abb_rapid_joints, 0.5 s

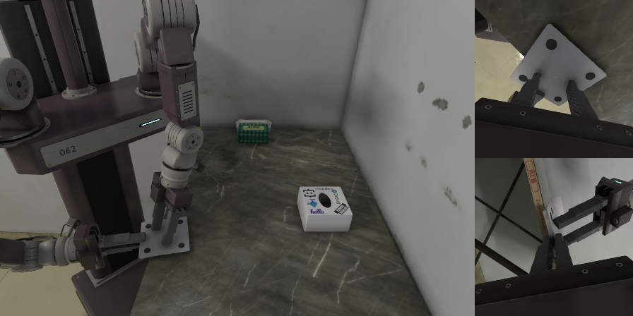R joints 44 117 99 80 83 -125, 281 -46 5, 52 85 0, 0 0 100, 8. L joints -21 55 127 112 21 -6, 311 -3 24, -3 -34 -94, 100 -8 0, 48. Torso joints 669. Camera 847 -240 611, -62 57 -55, 68 74 0
T_ROB_R: MoveAbsJ [43.6,117.0,99.1,79.9,82.9,-125.5], vmax, fine, tool0;
T_ROB_R: g_MoveTo 8.2;
T_ROB_L: MoveAbsJ [-21.4,55.1,127.1,112.5,20.7,-6.1], vmax, fine, tool0;
T_ROB_L: g_MoveTo 47.8;
Set_torso [669.3];

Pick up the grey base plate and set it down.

T_ROB_R: MoveAbsJ [43.8,117.0,99.3,79.8,82.8,-125.6], vmax, fine, tool0;
T_ROB_R: g_MoveTo 0.0;
T_ROB_L: MoveAbsJ [-16.9,50.2,127.5,96.6,19.6,6.5], vmax, fine, tool0;
T_ROB_L: g_MoveTo 48.0;
